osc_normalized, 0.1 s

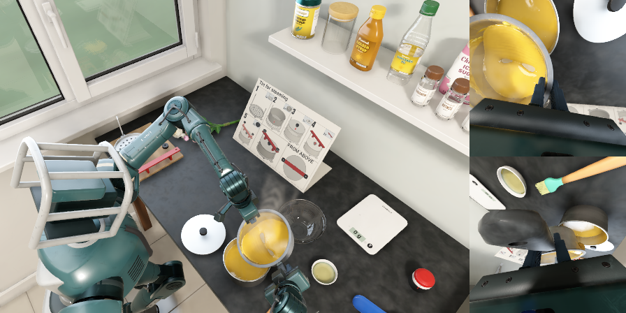R 539 -119 158, 22 68 -69, -84 -23 -50, 25. L 480 75 158, 29 3 -96, -28 96 -6, 13. Base. Camera 323 -476 1091, 12 66 -75, 98 -17 1

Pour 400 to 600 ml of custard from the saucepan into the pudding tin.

[0.010, 0.005, -0.006, -0.022, 0.059, 0.000, 1.00, 0.010, 0.005, -0.005, -0.023, 0.060, -0.005, 1.00, 0.000, 0.000, 0.000]
